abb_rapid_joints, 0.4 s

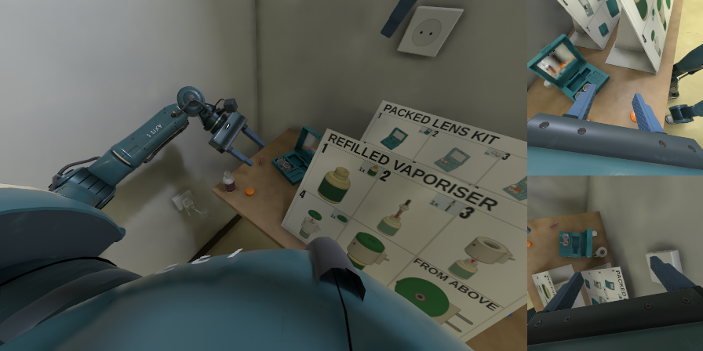R joints 103 11 -49 60 61 -107 152, 605 -96 463, 49 12 -86, 82 -40 41, 110. L joints 40 47 -32 98 -80 79 -77, 474 163 153, 5 -76 -65, -93 20 -31, 60. Torso joints 380. Base. Head 17 49. Camera 104 23 505, 63 19 -75, 29 -96 0
T_ROB_R: MoveAbsJ [103.2,11.4,-49.5,60.3,61.4,-107.5,152.0], vmax, fine, tool0;
T_ROB_R: g_MoveTo 110.0;
T_ROB_L: MoveAbsJ [40.4,46.8,-32.0,98.4,-80.1,79.4,-76.9], vmax, fine, tool0;
T_ROB_L: g_MoveTo 60.0;
Set_torso [380.4];
Set_base [0.0,0.0,0.0];
Set_head [17.0,48.9];

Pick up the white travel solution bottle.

T_ROB_R: MoveAbsJ [103.3,11.4,-49.5,60.2,61.4,-107.5,151.9], vmax, fine, tool0;
T_ROB_L: MoveAbsJ [21.6,57.0,-18.9,105.1,-69.9,67.8,-73.3], vmax, fine, tool0;
Set_base [-0.2,0.1,0.0];
